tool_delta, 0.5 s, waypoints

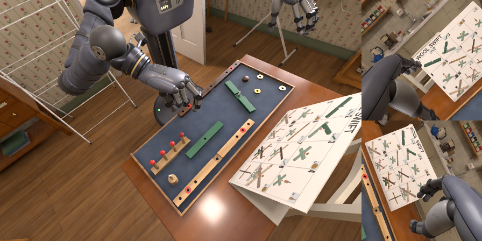R -43 347 256, 18 93 -31, 96 -24 -14, 45, tips 15 17 124, 24 77 125, 7 77 125, -10 40 66, -21 39 60. L 290 335 513, 16 94 -31, -43 35 83, 96, tips 15 12 123, 21 -106 124, 4 -106 125, -13 -107 122, -28 -104 102. Base. Camera 659, -12 85 52, 99 14 0

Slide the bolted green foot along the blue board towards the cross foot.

R652606541494508470501t500500500i500500500m500500500r500500500l501500499
